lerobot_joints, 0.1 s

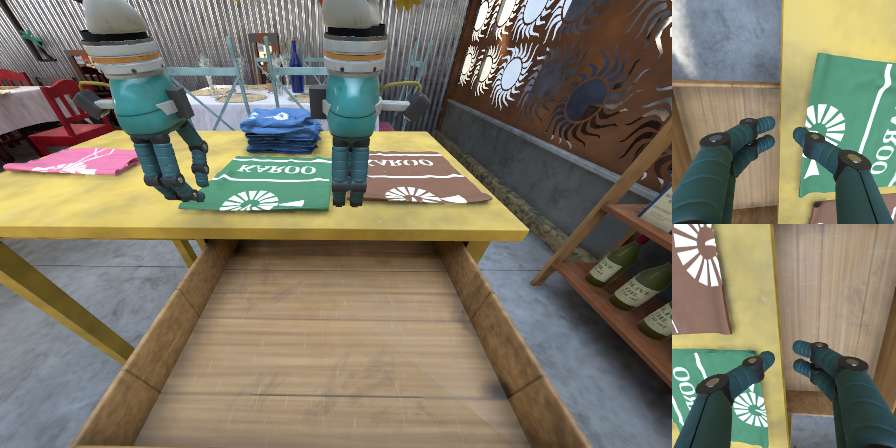R joints 112 30 -113 87 -74 52 74, 485 -16 890, 11 1 -99, -99 2 -11, 19, tips 0 -19 145, 12 18 147, -12 18 147. L joints 108 56 -119 96 -77 50 52, 504 218 886, 11 0 -99, 99 -3 11, 19, tips 0 19 145, 12 -18 147, -12 -18 147. Torso joints 485. Base. Head 0 38. Camera 194 0 1053, 79 0 -62, 0 -100 0
{"right_j1.pos": 112.3, "right_j2.pos": 29.5, "right_j3.pos": -113.5, "right_j4.pos": 87.1, "right_j5.pos": -74.1, "right_j6.pos": 52.5, "right_j7.pos": 73.8, "right_grip.pos": 15, "right_thumb_x.pos": 0.0, "right_thumb_y.pos": -18.9, "right_thumb_z.pos": 145.3, "right_index_x.pos": 11.5, "right_index_y.pos": 17.6, "right_index_z.pos": 146.7, "right_middle_x.pos": -11.5, "right_middle_y.pos": 17.6, "right_middle_z.pos": 146.7, "left_j1.pos": 107.8, "left_j2.pos": 55.9, "left_j3.pos": -118.6, "left_j4.pos": 95.5, "left_j5.pos": -77.5, "left_j6.pos": 50.1, "left_j7.pos": 51.6, "left_grip.pos": 15, "left_thumb_x.pos": 0.0, "left_thumb_y.pos": 18.5, "left_thumb_z.pos": 145.5, "left_index_x.pos": 11.5, "left_index_y.pos": -17.7, "left_index_z.pos": 146.8, "left_middle_x.pos": -11.5, "left_middle_y.pos": -17.6, "left_middle_z.pos": 146.9, "t1.pos": 484.7, "forward.pos": 0.0, "left.pos": 0.0, "turn_left.pos": 0.0, "pan.pos": 0.0, "tilt.pos": 38.1}

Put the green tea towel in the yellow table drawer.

{"right_j1.pos": 110.2, "right_j2.pos": 24.8, "right_j3.pos": -111.7, "right_j4.pos": 78.4, "right_j5.pos": -71.7, "right_j6.pos": 55.1, "right_j7.pos": 70.5, "right_grip.pos": 15, "right_thumb_x.pos": 0.0, "right_thumb_y.pos": -19.2, "right_thumb_z.pos": 145.8, "right_index_x.pos": 11.5, "right_index_y.pos": 17.9, "right_index_z.pos": 146.3, "right_middle_x.pos": -11.5, "right_middle_y.pos": 18.1, "right_middle_z.pos": 147.1, "left_j1.pos": 105.3, "left_j2.pos": 56.6, "left_j3.pos": -117.5, "left_j4.pos": 90.7, "left_j5.pos": -75.4, "left_j6.pos": 51.0, "left_j7.pos": 44.8, "left_grip.pos": 15, "left_thumb_x.pos": 0.0, "left_thumb_y.pos": 18.9, "left_thumb_z.pos": 145.9, "left_index_x.pos": 11.5, "left_index_y.pos": -17.6, "left_index_z.pos": 146.8, "left_middle_x.pos": -11.5, "left_middle_y.pos": -17.5, "left_middle_z.pos": 147.0, "t1.pos": 484.7, "forward.pos": -0.2, "left.pos": 0.0, "turn_left.pos": 0.0, "pan.pos": 0.0, "tilt.pos": 37.9}
